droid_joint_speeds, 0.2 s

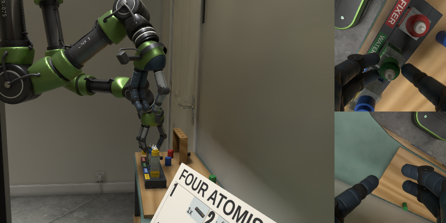R joints 11 -4 132 -27 -96 -147, 421 -340 1139, 0 0 -100, -57 82 0, 28, tips 0 -23 145, 12 22 146, -12 22 147. L joints -35 3 88 -36 -73 -113, 471 23 926, -1 -1 -100, 90 45 -1, 26, tips 0 22 145, 12 -21 147, -12 -21 146. Torso joints 815. Base. Camera 346 -1087 1251, 16 97 -16, 99 -15 3

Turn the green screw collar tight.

[0.00, 0.00, 0.00, 0.00, 0.00, 0.00, 0.78, 0.000, 0.000, 0.000, 0.000, 0.000, 0.000, 0.000, 0.000, 0.000, -0.03, 0.38, -0.48, -0.10, -1.23, 1.61, 0.79, 0.000, 0.000, 0.000, 0.000, 0.000, 0.000, 0.000, 0.000, 0.000, 0.000, 0.000, 0.000, 0.00]
